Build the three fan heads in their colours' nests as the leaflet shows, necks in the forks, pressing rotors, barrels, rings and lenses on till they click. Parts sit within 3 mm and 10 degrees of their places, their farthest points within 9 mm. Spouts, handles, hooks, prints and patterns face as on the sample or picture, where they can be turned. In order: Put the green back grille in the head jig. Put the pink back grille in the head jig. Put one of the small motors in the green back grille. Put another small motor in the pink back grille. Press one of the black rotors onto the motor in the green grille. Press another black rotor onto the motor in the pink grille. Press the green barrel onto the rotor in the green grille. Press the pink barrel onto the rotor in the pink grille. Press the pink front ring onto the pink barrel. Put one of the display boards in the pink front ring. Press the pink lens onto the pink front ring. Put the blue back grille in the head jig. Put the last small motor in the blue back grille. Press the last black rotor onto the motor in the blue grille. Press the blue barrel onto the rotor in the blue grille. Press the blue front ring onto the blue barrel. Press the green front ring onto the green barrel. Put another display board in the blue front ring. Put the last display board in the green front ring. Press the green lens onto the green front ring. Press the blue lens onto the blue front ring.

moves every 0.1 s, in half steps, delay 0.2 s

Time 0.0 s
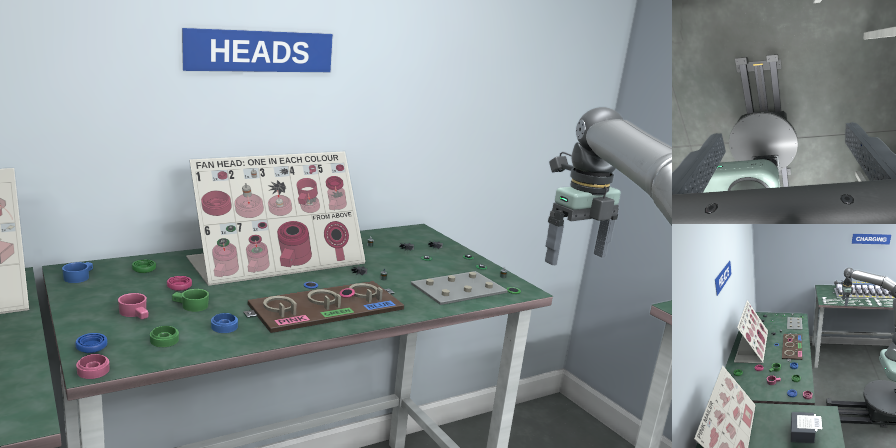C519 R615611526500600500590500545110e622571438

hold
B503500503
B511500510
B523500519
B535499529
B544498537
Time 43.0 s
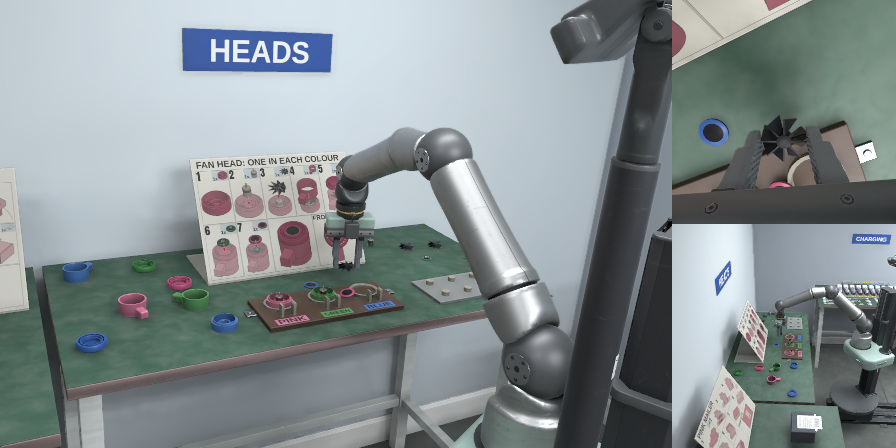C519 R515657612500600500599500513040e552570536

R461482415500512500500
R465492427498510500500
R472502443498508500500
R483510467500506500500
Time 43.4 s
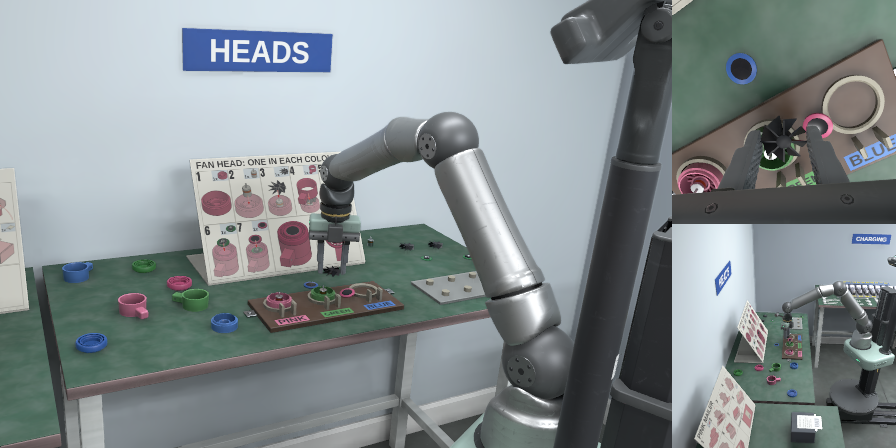C519 R506653593500600500600500503040e550561523

R493512484
R498510496
hold
hold
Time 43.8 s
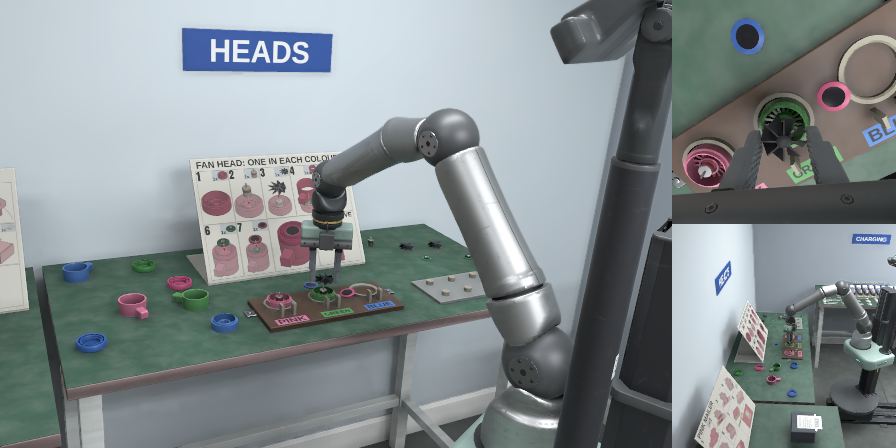C519 R503655586500600500600500499040e549558518

hold
R500502498496500500490
R500504498494500500500
R500508500496500500500
R500512498496500500500
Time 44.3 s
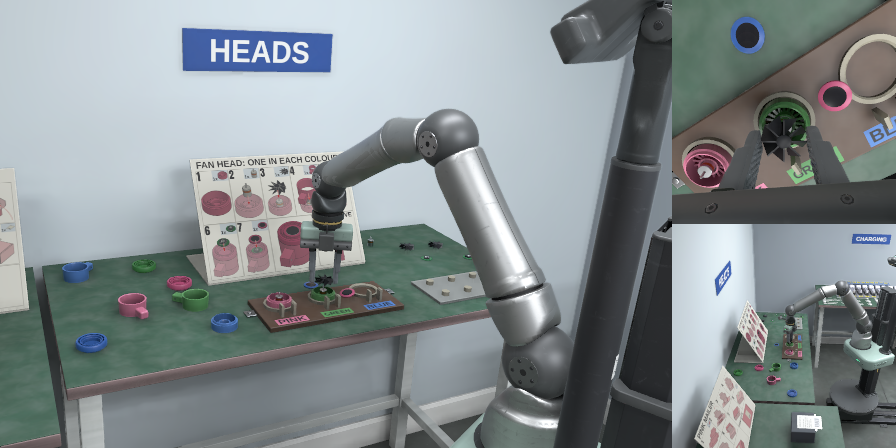C519 R503655586500600499600500499039e549559519

R500516498
R500516500
R500516500
R502516500
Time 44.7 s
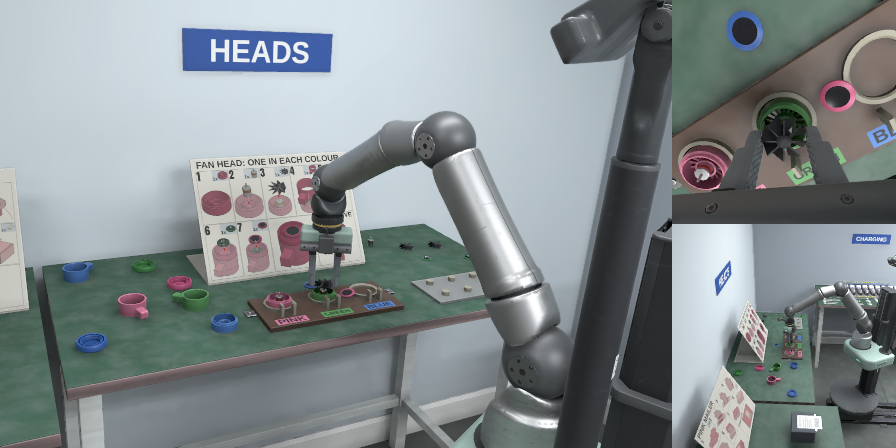C519 R503658586500600496600500499039e549560520

R502520500
R502526498
R502532498
R502538498
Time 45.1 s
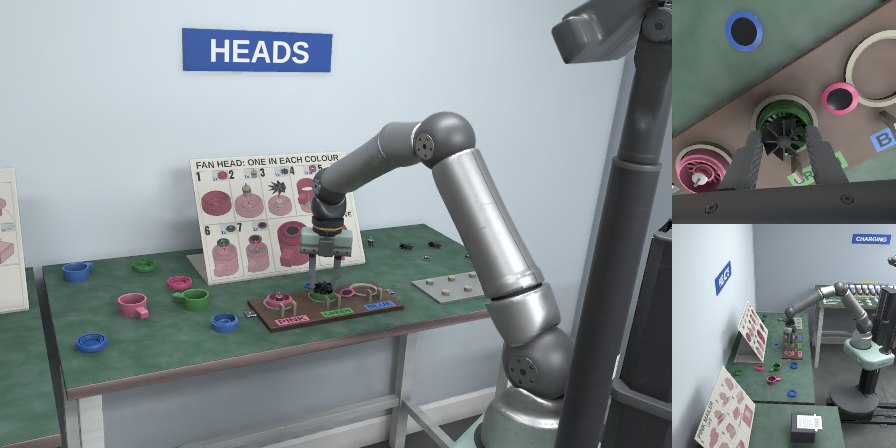C519 R503659586499600497600501499039e548560521

hold
R502538498
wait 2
R500520500
R500504500498500498514
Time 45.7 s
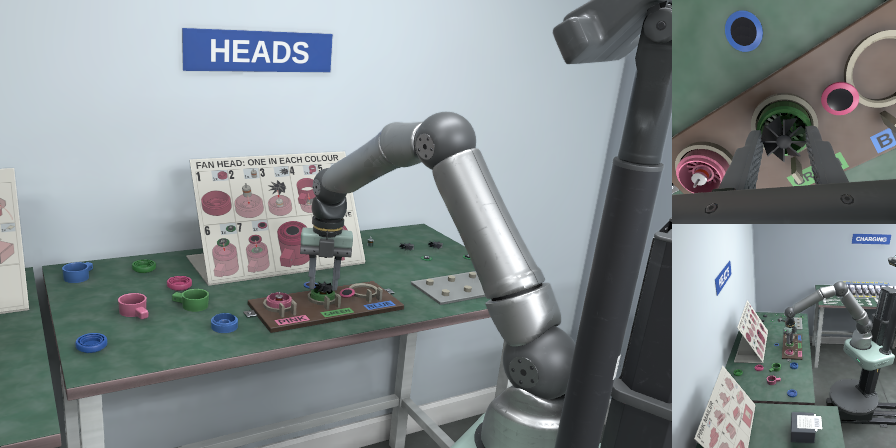C519 R503659586499600497600501499039e548560521

R500500500
hold
hold
R500496502
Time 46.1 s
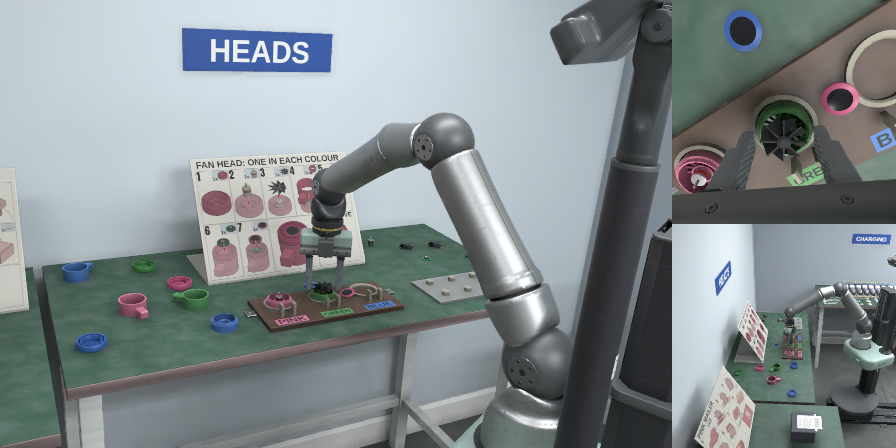C519 R503659586500600496600500499053e548561521

R504480506
R511462518502500500500
R530462545506498500500
R549472572508498500500
R557488588508498500500
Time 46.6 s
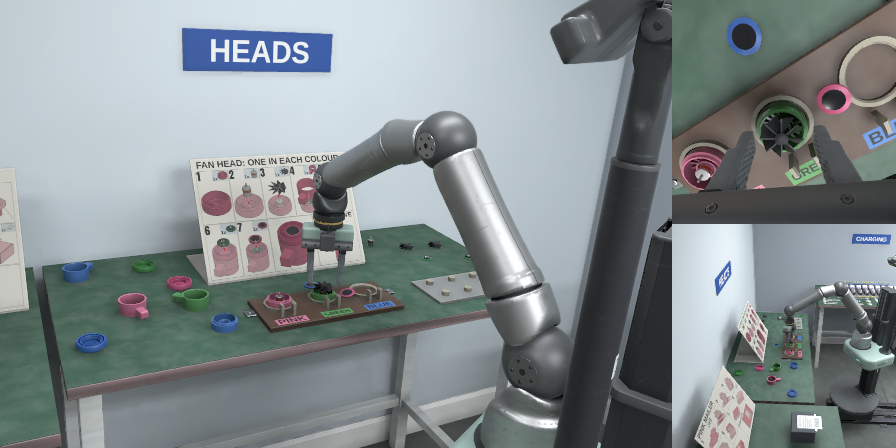C519 R504654589499600498600500500053e550560521

R560500592510498500500
R562504592510498500500
R561504590510498500500
R560506592510498500500
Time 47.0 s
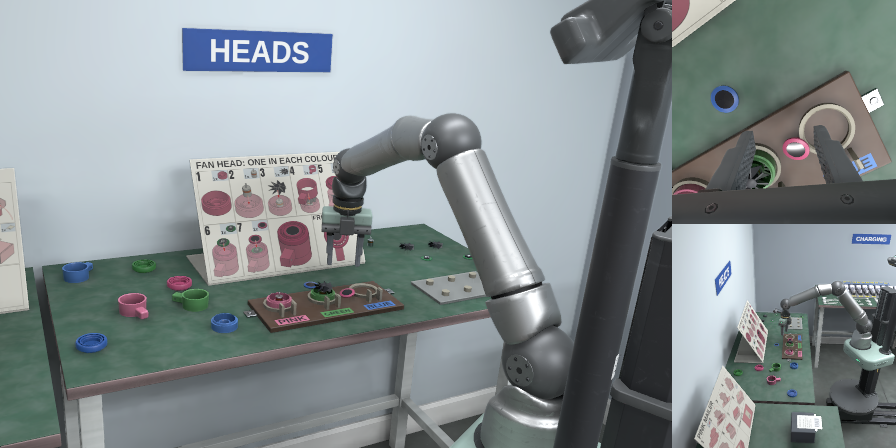C519 R517651608500600504600500501053e553563529

R560506592512498500500
R562504592512498502500
R560504592510498502500
R560506592510498500500
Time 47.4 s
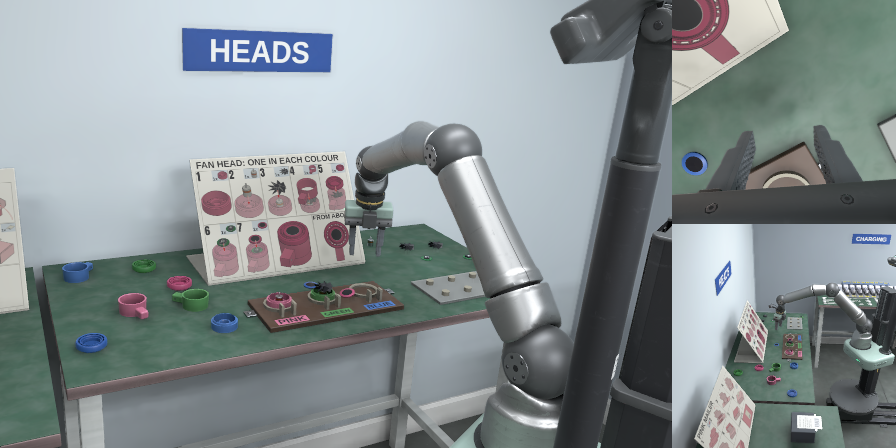C519 R531652629500599512600500503053e557570540

R560506592512498500500
R561504590512498500500
R559504590510498502500
R558506592510498502500
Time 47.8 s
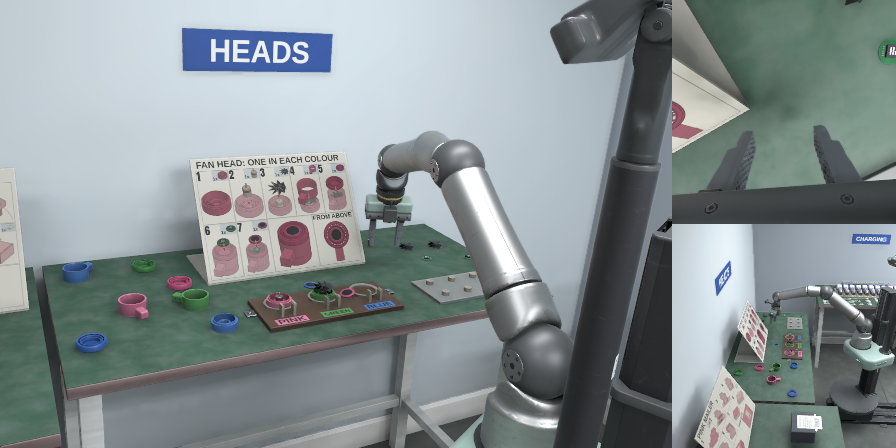C519 R542653647499598518600500504053e561578549

R559508590510498500500
R551512576510498500500
R538518559508500500500
R521520537506500500500
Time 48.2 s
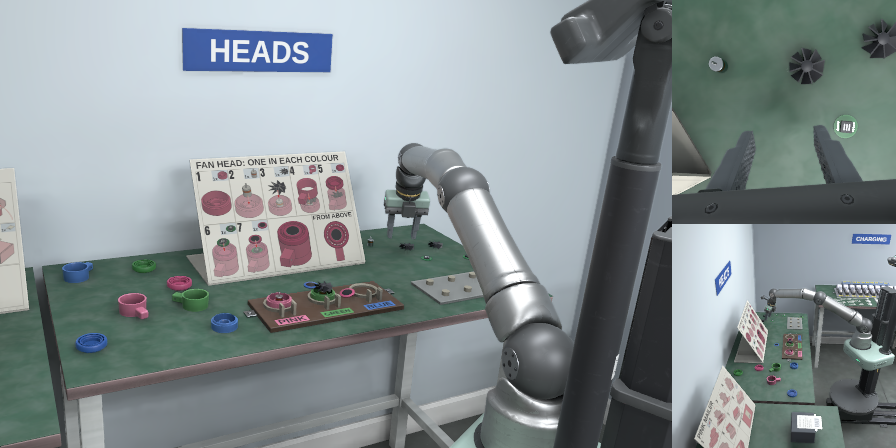C519 R557655668499597526600500506053e571600565

R509520518
R502508506
hold
hold
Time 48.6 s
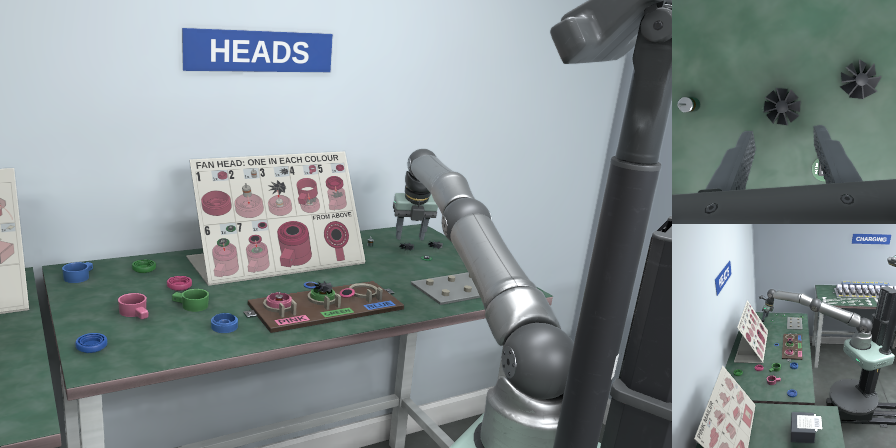C519 R561659675498596529600500506053e573611569

hold
R498502512506496502500
R497506526512492502500
R497514532514492501500
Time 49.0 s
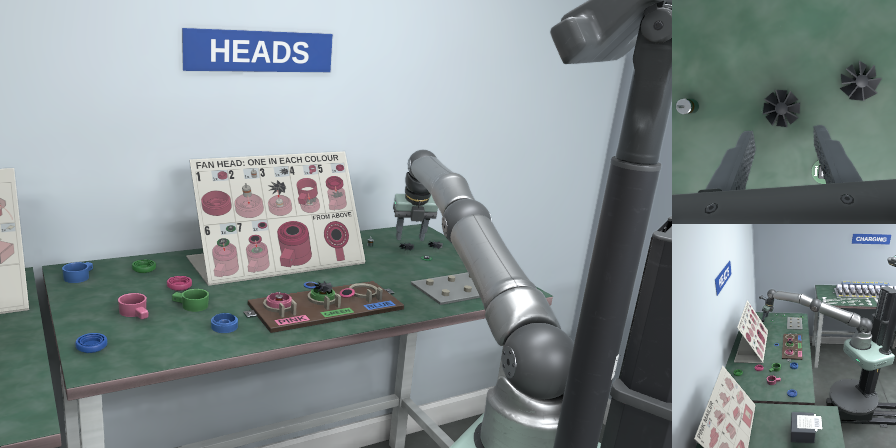C519 R561659676498595531600500507053e574611569

R497522532514492501500
R499524520510494502500
R500524508
R500520502
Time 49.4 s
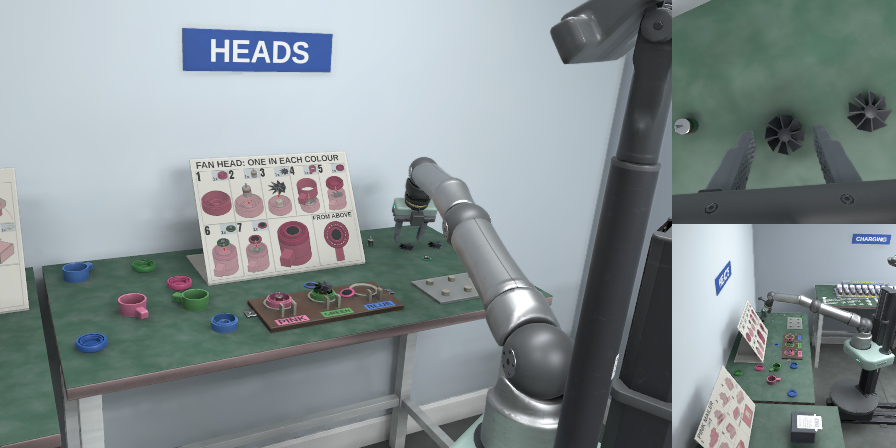C519 R561663682495592539599500513053e574613569

R500518500
hold
R500502500
hold
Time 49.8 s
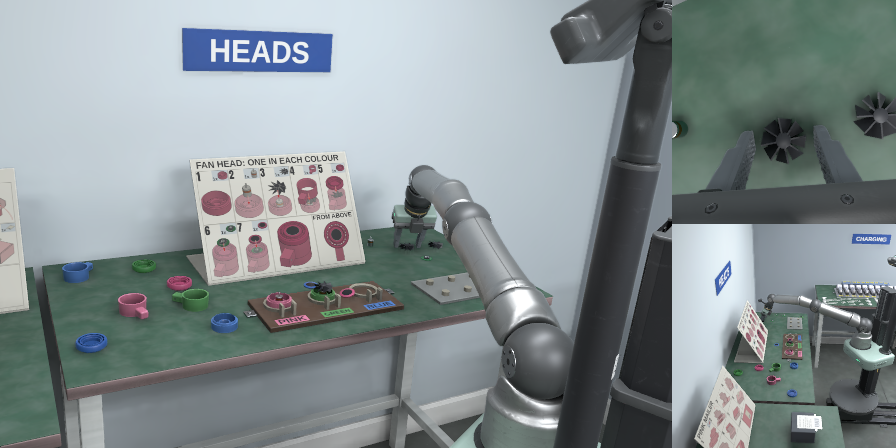C519 R561667682494592539599500513053e574612569

R500500500500500500481
hold
hold
hold
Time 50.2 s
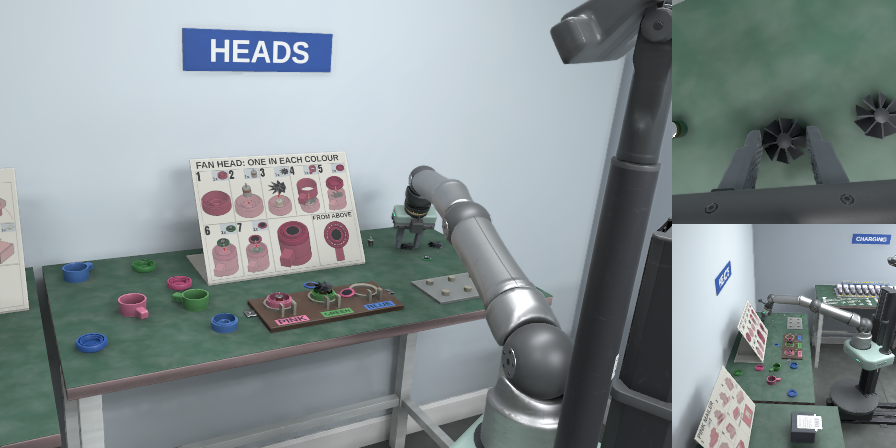C519 R561667682494592540599500513039e574612569

R498490498500500500494
R496470492
R487460476500502500500
R476464455
R468470437500504498500
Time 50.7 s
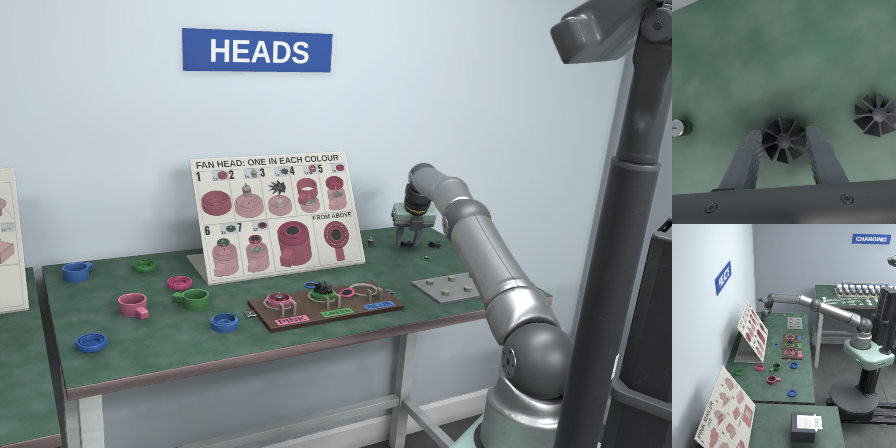C519 R560664682494592540599500513039e574609568

R461480423498506498500
R455490412498506500500
R452494408498506500500
R450494408498506500500
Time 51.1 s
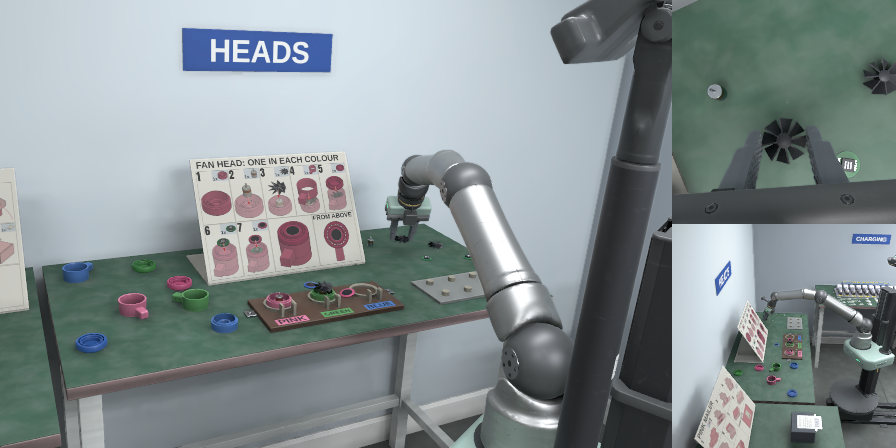C519 R553657669496592540599500510039e568587557

R445496410498508500500
R443494412500508500500
R439494416500506498500
R439494418498508500500
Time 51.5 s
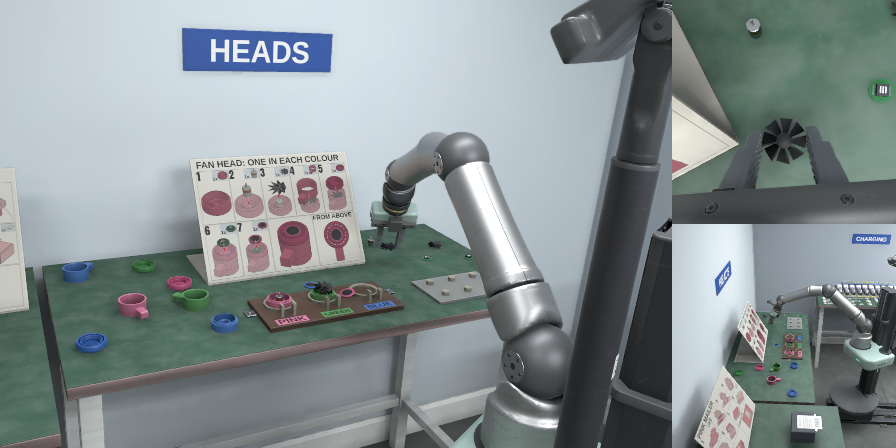C519 R540656646498592540600500504039e558568538

R435494418498508500500
R435494418498506500500
R433494420500506498500
R431494423500508500500
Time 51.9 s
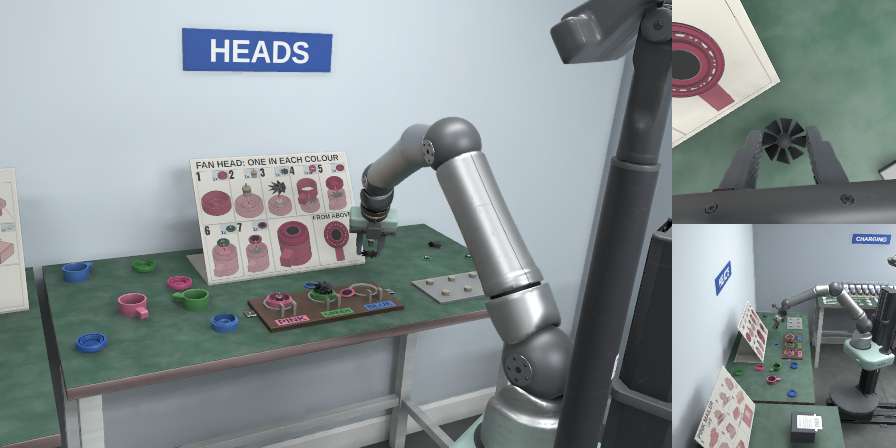C519 R527654628500592540600500499039e551562525

R429494425500508500500
R431492425500508500500
R429494423498508500500
R429492425498508500500
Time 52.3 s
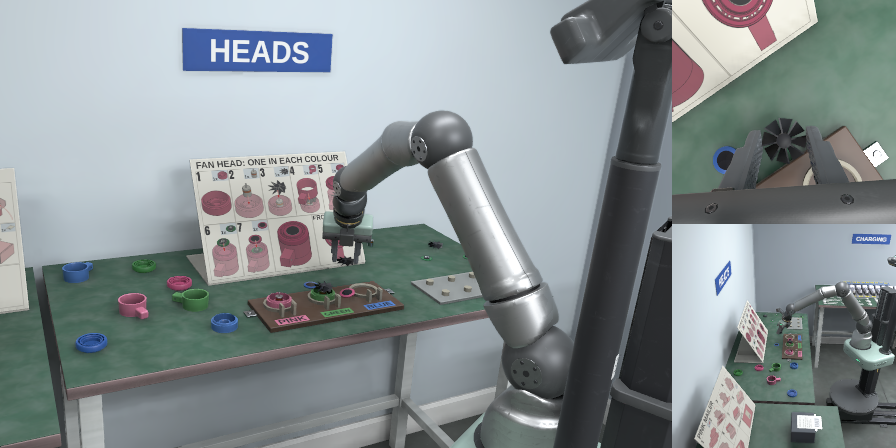C519 R513653613502592540600500494039e546559515

R429494425500508500500
R429492425500508500500
R431494425500508498500
R433496426500506498500e479504467
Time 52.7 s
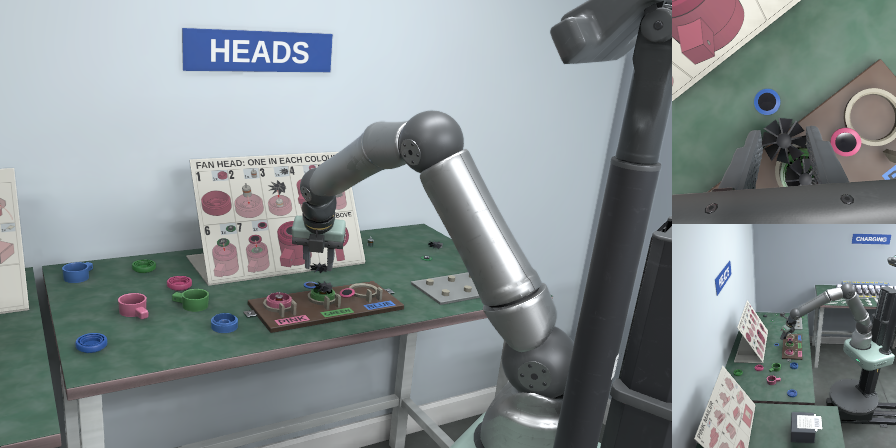C519 R496651594505592540599500487039e538558502

R440504436500506500500
R452510452
R471516469500502500500
R487518484500502500500
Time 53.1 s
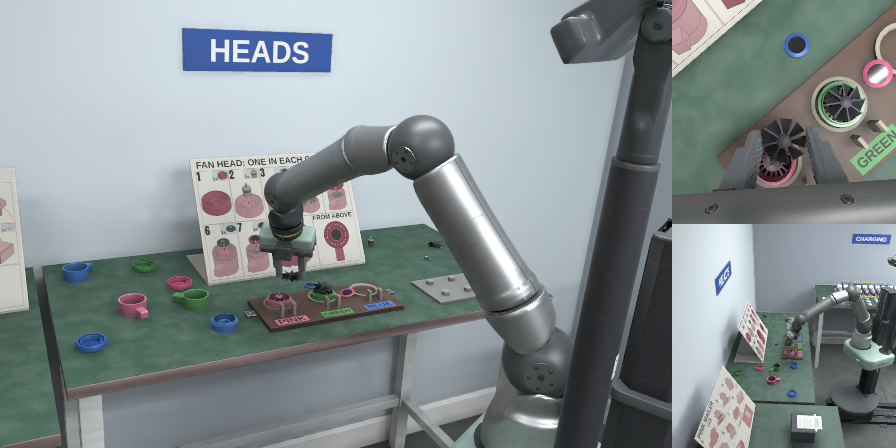C519 R483651580507592539598500482039e535559497

R496512496
hold
R500500500
hold
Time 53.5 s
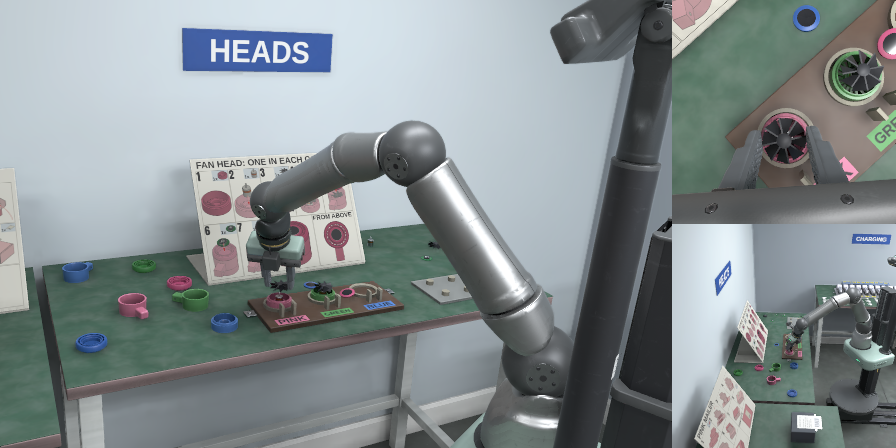C519 R479654576508592539598500481039e532560495

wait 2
R502502500498500500490
R502506500496500500500
R500510500496498500500
R500514498496498498500
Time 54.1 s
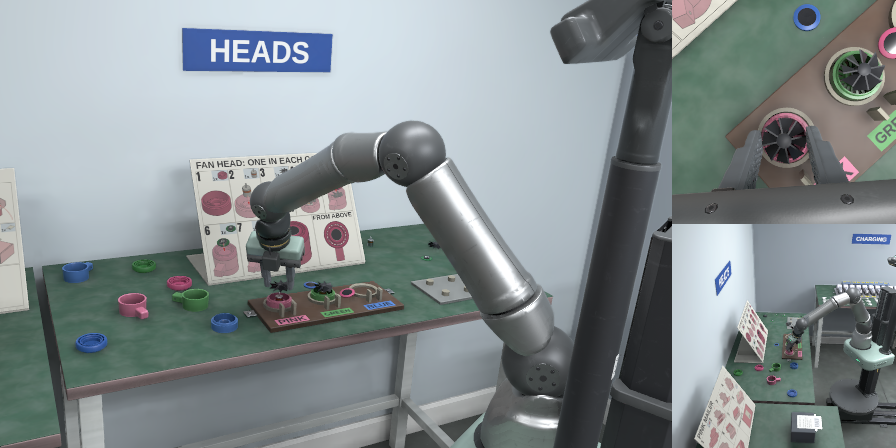C519 R479654575508592538598500481039e532561495

R500516498
R500516500
R500514500
R502514500
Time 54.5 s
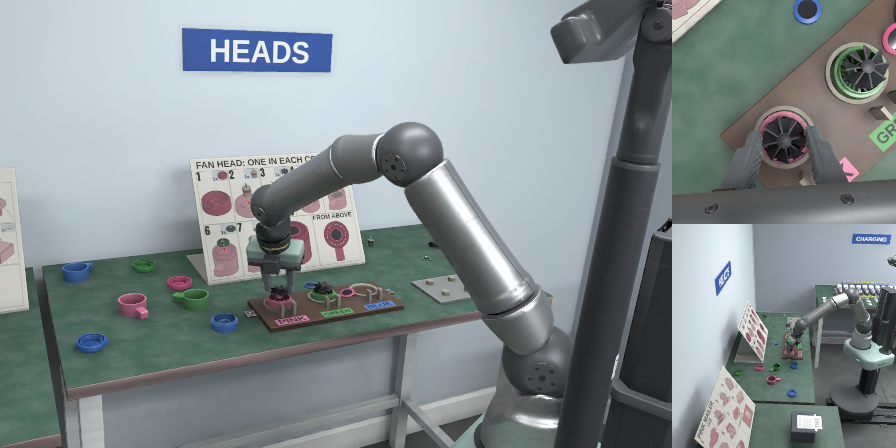C519 R479657575508593536598498482039e531561496

R502520498
R502526498
R502530498
R502536498
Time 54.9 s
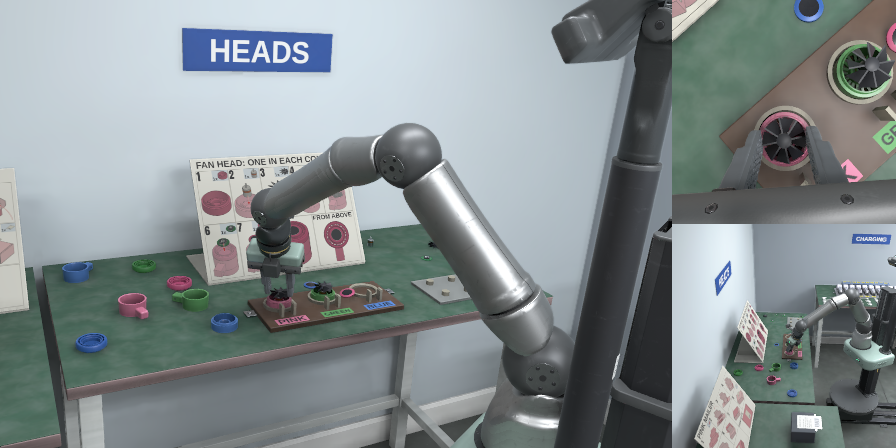C519 R479658575508592537598499482039e531562496

R502538498
hold
hold
R502520500
